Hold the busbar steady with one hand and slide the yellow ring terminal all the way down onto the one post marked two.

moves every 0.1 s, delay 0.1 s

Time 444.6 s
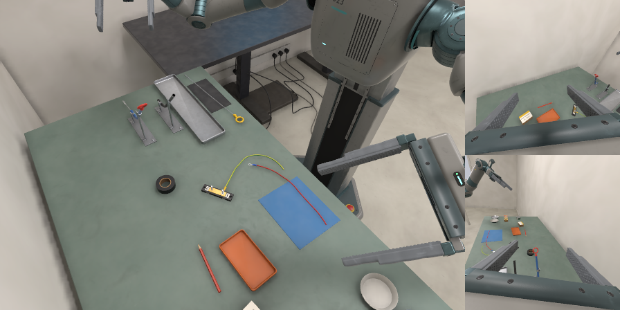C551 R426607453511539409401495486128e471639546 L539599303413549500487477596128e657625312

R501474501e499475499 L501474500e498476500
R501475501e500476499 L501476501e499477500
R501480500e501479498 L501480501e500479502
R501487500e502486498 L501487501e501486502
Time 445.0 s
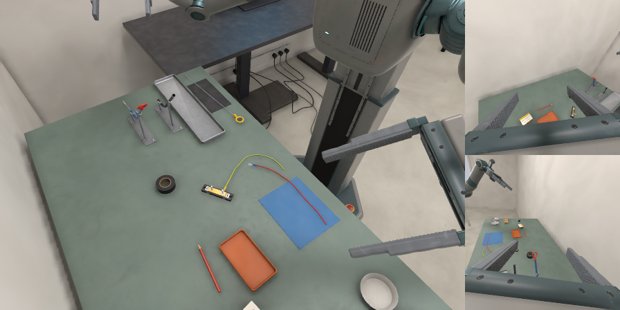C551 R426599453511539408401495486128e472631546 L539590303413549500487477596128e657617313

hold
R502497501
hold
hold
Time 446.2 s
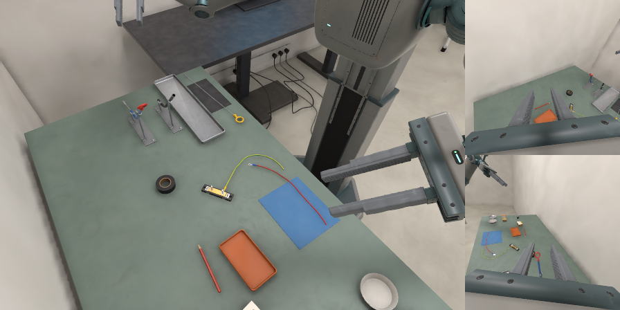C551 R435606445505546412400496492028e476634547 L536599310414552504493480598043e657621316

R545544460511509500500e506515491 L488554540496510496500
R546546460512509500500e503515486 L488556540496511496500
R546546460511509499500e500516477 L488556541496511496500
R546545461511509499500e498518467 L488556541496511495500
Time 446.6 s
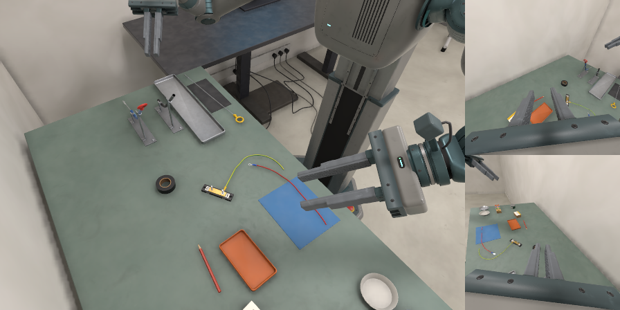C551 R452625429495560420400497504013e478640543 L531621325419557513506486599043e656630320

R546546461511509498500e498522458 L488556541496510496500
R547544461511508498500e499525448 L487556540495510496500
R547545461511508498500e503529441 L487556540495510497500
R547544461511508498500e508531435 L488556540495510496500
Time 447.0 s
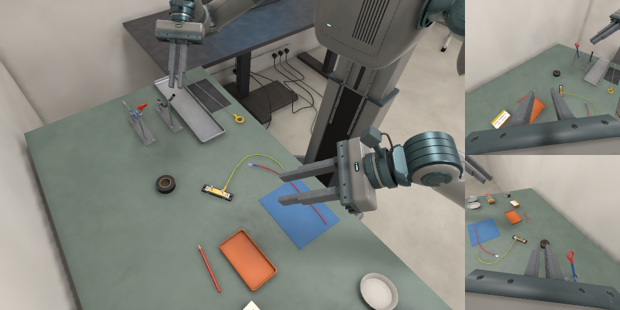C551 R466639416489569429401498513013e478649526 L527638338423561518516490598043e652640326

R547545461511508497500e515531432 L488556540495509496500
R547544461511508497500e515525434 L487555540495509497500
R547545461511508497500e505510442 L486555539495509497500
R546545461511508497500e492495449 L485554537495509497500
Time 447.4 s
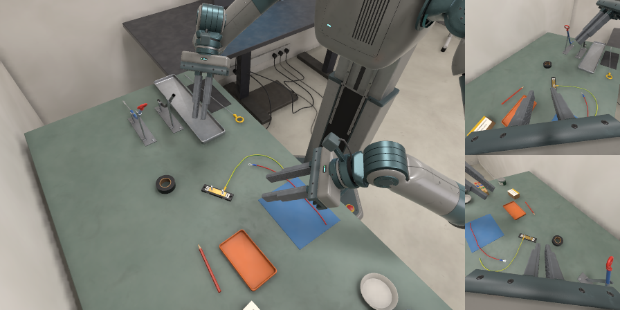C551 R482655402485578440403499523013e483658504 L522659351428566523527495596043e647650333

R543546463511508496500e487487452 L483551534496508498500
R535548467509507496500e489487460 L480546529497506498500
R526548472507506497500e496494469 L478540524497504499500
R515547478505504498500e504502481 L477534518498503499500
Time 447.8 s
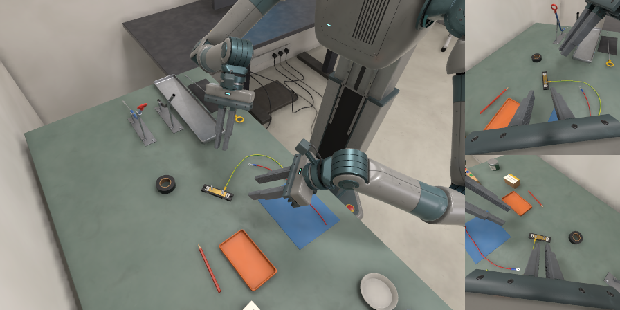C551 R496672389483586452405499532013e479654489 L515677362432569527535499593043e641657340

R508543483503502498500 L478529515
R503533489502501498500 L483520510
R500522494 L488513507
R500511497 L494507504
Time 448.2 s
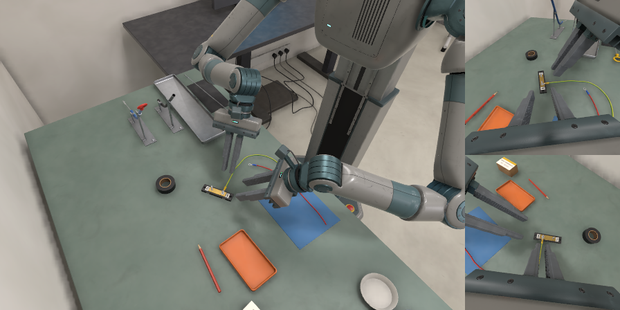C551 R499686383483588456406499535013e482657486 L508686367433569527538500593043e635661344

R500505499 L497503503
hold
hold
hold
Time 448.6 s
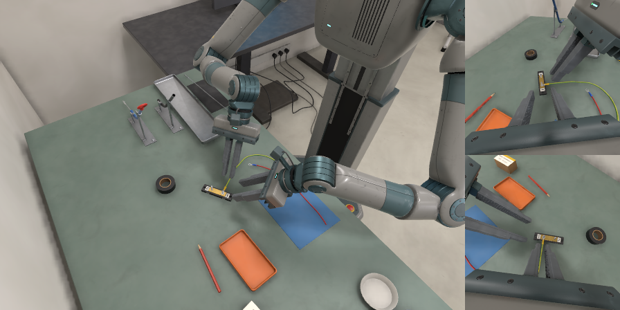C551 R499689382483588456406500535013e483657487 L507688368433569527537500593043e634662345

hold
hold
hold
R501499501
R501498502 L501498501
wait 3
R500504498 L500501501
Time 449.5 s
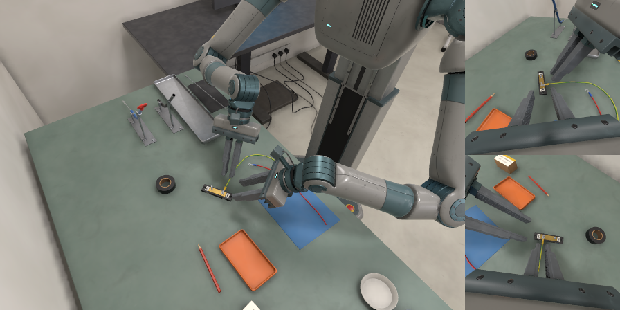C551 R499688382483588456406500535013e483657487 L507688368433569527537500593043e634662345

R499509495500501500500 L499504501
R497517492500502500500 L497509502
R496521490 L496513503
R496520491500502500500 L495516503
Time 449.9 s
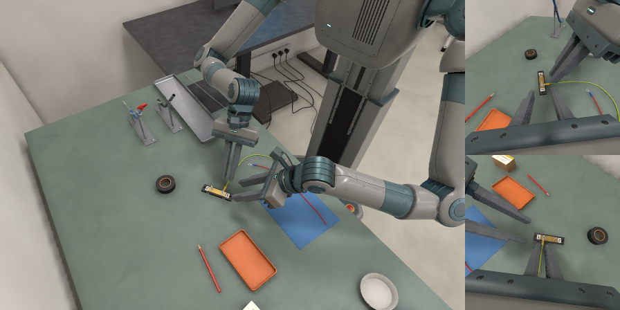C551 R498692380483588456407500537013e484658486 L506690368433569527537500593043e634662346

R497516493 L495515503
R498512496 L496512502499500500500
R499509498 L497508502
R500505499
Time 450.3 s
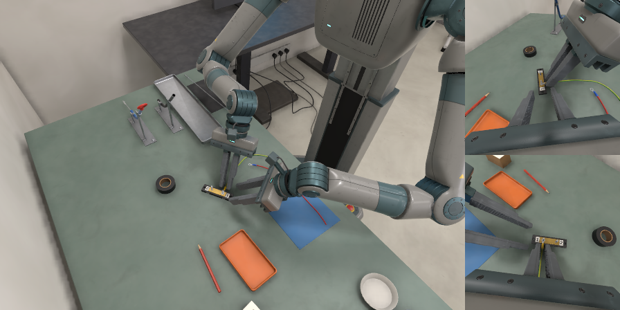C551 R497698378482588457407500538013e486660486 L504695369433569527538500593043e633664348

hold
R501500500
hold
hold
R501499501500500500487
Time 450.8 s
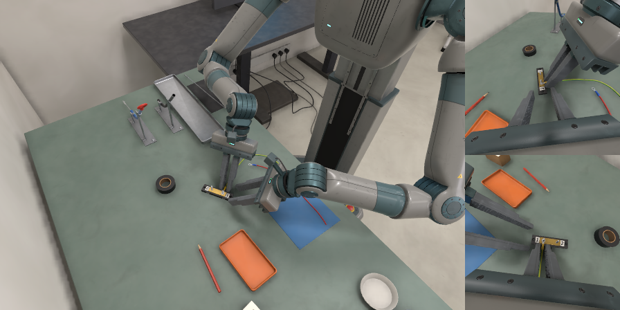C551 R497700377482588457407500538013e486660486 L504696369433570527538500593043e632664348

hold
hold
hold
R500497501
R500493501
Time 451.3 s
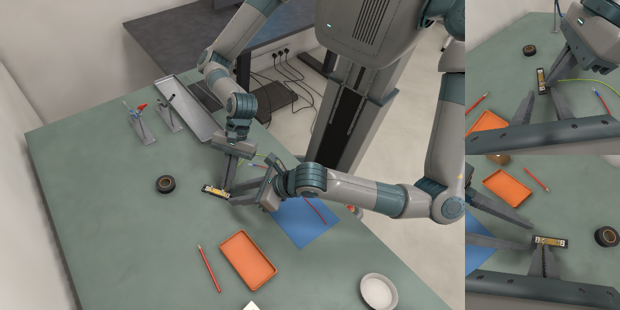C551 R497700377482588457407500538004e486660486 L504696369433570527538500593043e632664348

R500488501
R500484501499500500500
R501483501
R501484500
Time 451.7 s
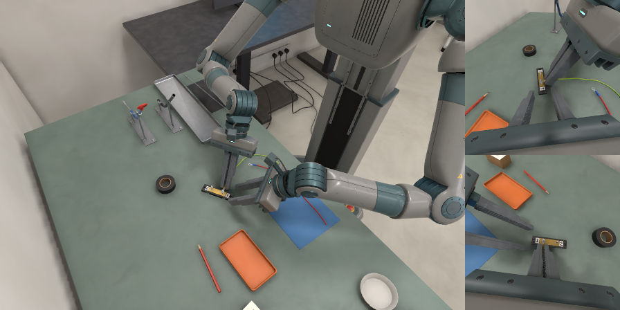C551 R497696377482588456407500538004e485659485 L504696369433570527538500593043e632664348

R501488500 L498500502
L494501503
R500497501 L490503505
L488504506
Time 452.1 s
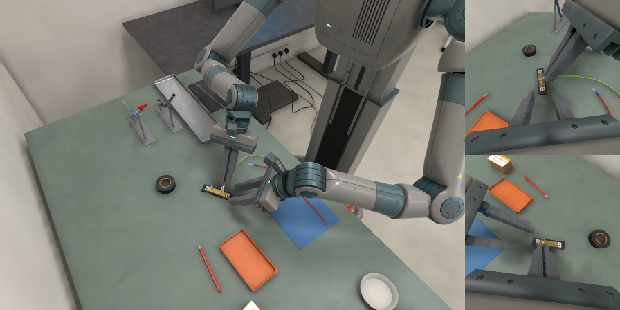C551 R497692377482588456407500538004e484658484 L503696369433570527538500593043e631664348

L488505506
R501499501 L490506505
L493505504
hold
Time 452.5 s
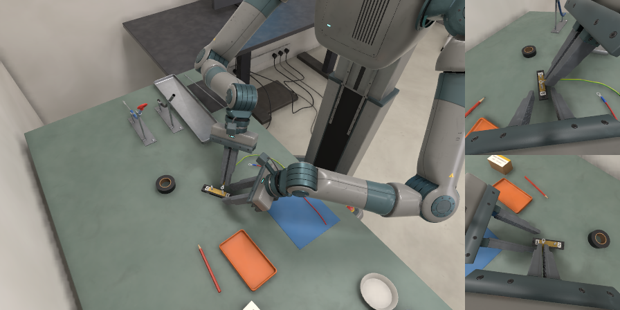C551 R497692377482588456407500538004e484658484 L499698371433570527538500593043e627665350

hold
hold
R498499501503500499500 L501499501501500500467
R494499502507500498500
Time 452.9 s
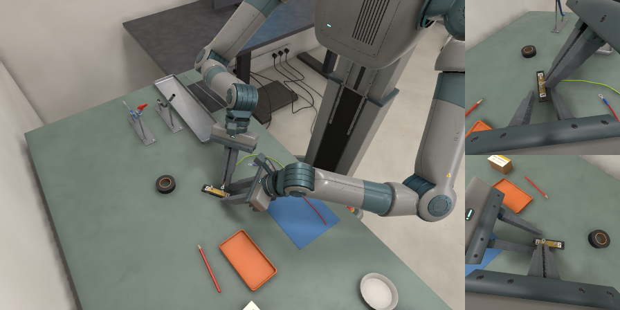C551 R497692377483588457407500538004e484658484 L498699371433570527538500593038e627665350

R490499504512500496500 L500499500
R487499505515500494500e483478476
R485498506517500493500e477470473
R484497506518500493500e475465473
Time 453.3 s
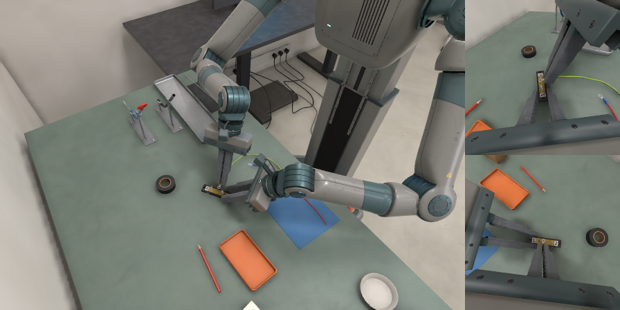C551 R493692378488595471407500538004e479651476 L498699371433569527538499593024e627665350

R487497506516500493500e479469476 L501499501
R490496505512500495500e485475481
R495498504507500497500e491486489
hold
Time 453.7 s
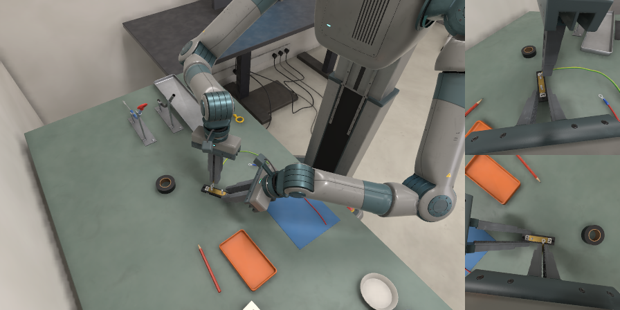C551 R488692380495599487407500538004e473642470 L498699371433569527538500593024e627665350

R500500501
hold
hold
hold
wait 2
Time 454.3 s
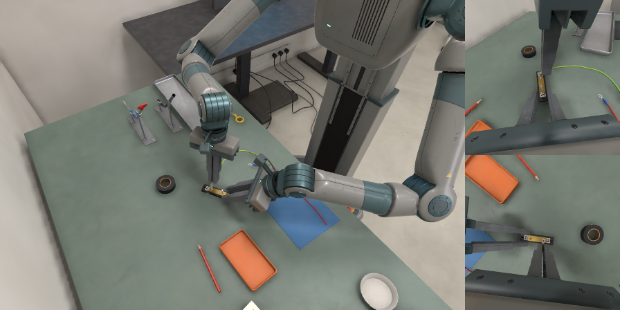C551 R488692380495599488407500538004e473642469 L498699371433569527538499593024e627665350

hold
R501501501
R501502500
R501503500
R501502500
R501502502
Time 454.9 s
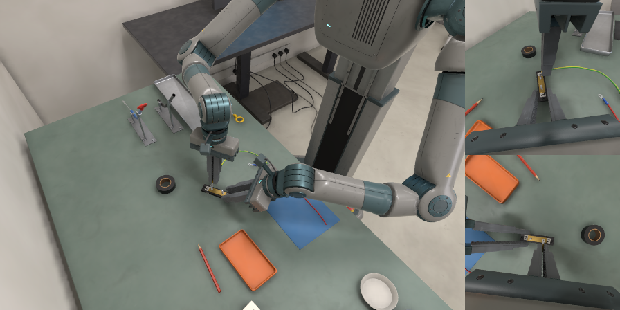C551 R488693380495599488407500538004e473642469 L498699371433569527538500593024e627665350

R501501503
R502501503
R502500503
R502501503499500500500
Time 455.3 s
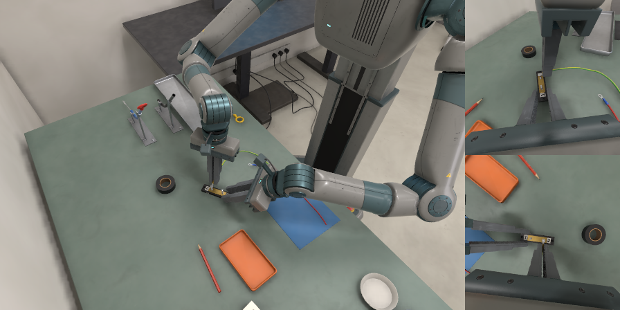C551 R489693380495599487407500538004e473643470 L498699371433569527538500593024e627665350

R502502503497500501500
R501502502494500502500
R501502502493500502500
hold
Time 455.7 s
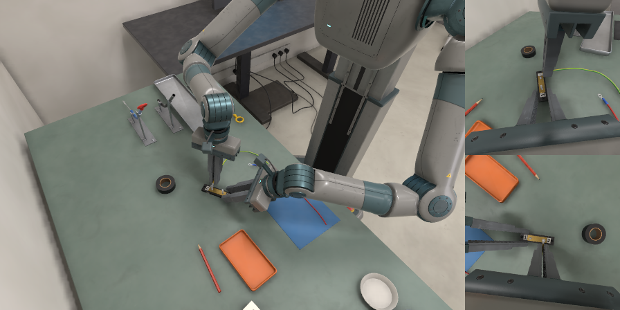C551 R489694381492598482407500538004e473644474 L498699371434569528538499592024e627665350

R501500501498500501500
hold
hold
hold
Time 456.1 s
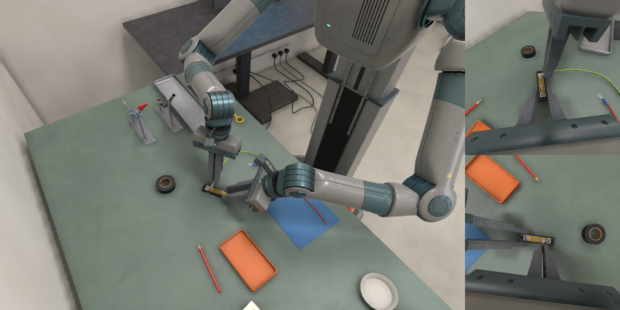C551 R489695381492598480408500538004e473645475 L498699371434569528538499592024e627665350

R501501501497500501500
R501502501494500502500
R501504501491500503500
R501505501491500503500
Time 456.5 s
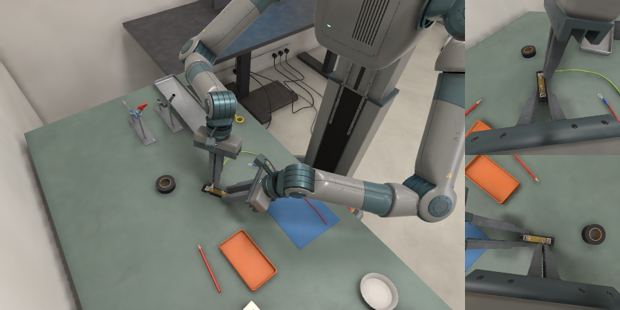C551 R489695381490596476408500538004e474646478 L498699371434569528538499592024e627665350

R501507500492500503500
R501508500493500503500
R501507500495500502500
R501506501497500501500
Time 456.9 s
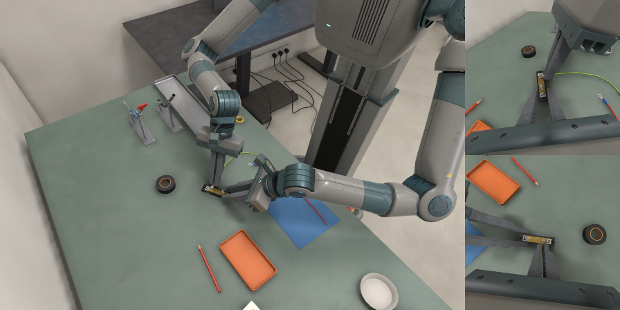C551 R489698381486593467408500538004e475649484 L498699371434569527538499593024e627665350

R501505501498500501500
R501504501
hold
hold
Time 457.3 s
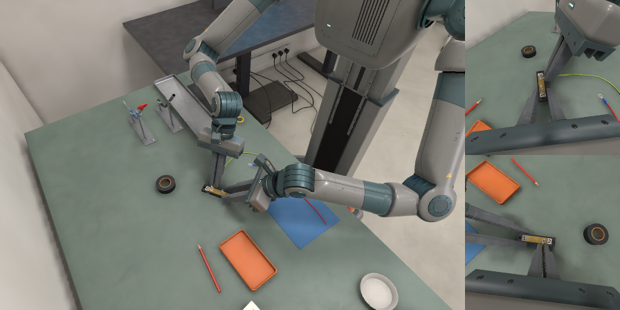C551 R489699381485592464408500538004e476650485 L498699371433569527538500593024e627665350

hold
R501501501501500500510 L500499501500500500519
R501501501501500500508
hold
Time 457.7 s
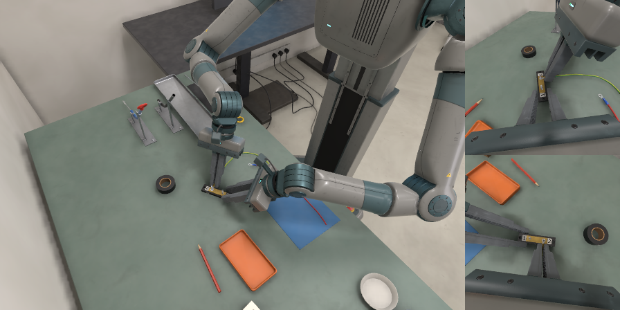C551 R489700381485592464408500538013e476650485 L498699371433569527538500593043e627665350

hold
hold
R500498501
R501495501 L504497500
R501490502 L507493498
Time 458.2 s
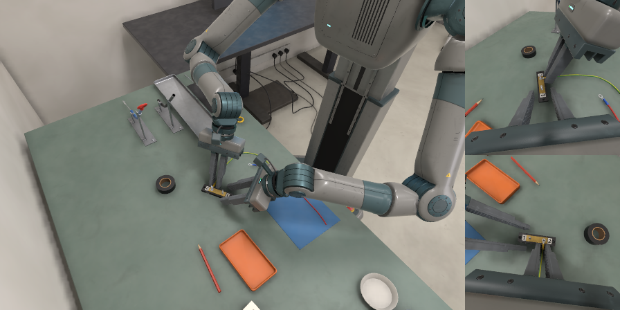C551 R489700381485592465408500538012e475650485 L498699371433569527538500593043e627665350

R502483504 L512487496
R503477507 L517481494
R505468512 L523473492
R507459518 L529466489
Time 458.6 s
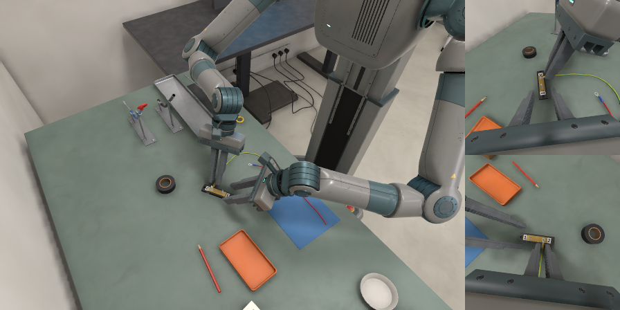C551 R489694382485592465408500538012e474648485 L502694370433569527537500593043e631663347

R509454522 L531461488
R510453523 L531461488
R509460520 L526467491
R506470515 L519476493
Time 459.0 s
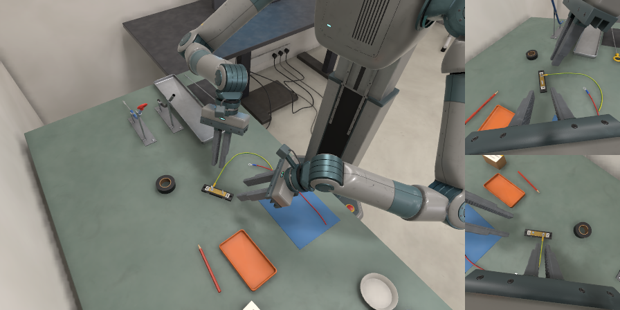C551 R492678389485592464408500538012e470643487 L513681365433570527537500593043e640658340

R505483510 L512485497
R502491505
hold
hold
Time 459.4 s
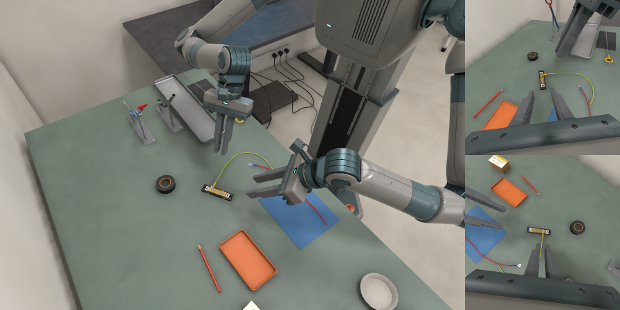C551 R493673392485592465408500538012e468642486 L517676364433570527538500593043e642656338

hold
hold
hold
hold
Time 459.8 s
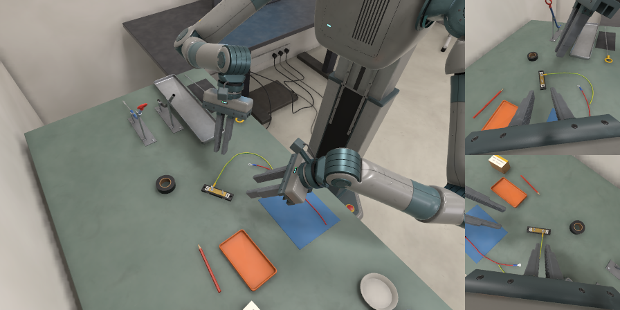C551 R493673392485592465408500538012e468642486 L516676364433569527538500593043e642656338

hold
hold
hold
hold
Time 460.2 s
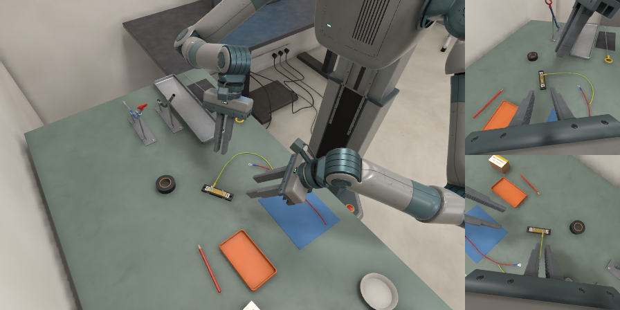C551 R493673392485592465408500538012e468642486 L516676364433569527538500593043e642656338

done
